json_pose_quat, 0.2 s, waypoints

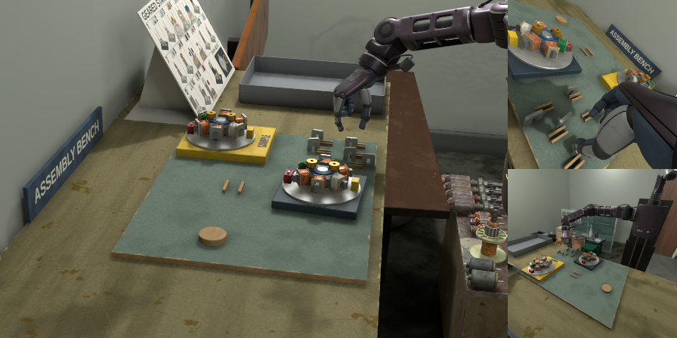R 391 -490 73, -8 14 -99, 85 52 1, 22, tips 13 16 104, 13 63 105, 5 37 62, -8 34 55, -18 32 50. Base. Camera 245 1136 734, 19 -88 -43, -97 -22 3
{"arm": {"position": [0.391, -0.490, 0.073], "rotation": [0.069, -0.487, -0.870, -0.042], "gripper": 0.022, "thumb": [0.013, 0.016, 0.104], "index": [0.013, 0.063, 0.105], "middle": [0.005, 0.037, 0.062], "ring": [-0.008, 0.034, 0.055], "little": [-0.018, 0.032, 0.050]}, "base": [0.000, 0.000, 0.000]}

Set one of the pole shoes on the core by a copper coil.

{"arm": {"position": [0.396, -0.515, 0.063], "rotation": [0.072, -0.535, -0.841, -0.047], "gripper": 0.021, "thumb": [0.013, 0.015, 0.104], "ring": [-0.009, 0.034, 0.055], "little": [-0.018, 0.032, 0.049]}}
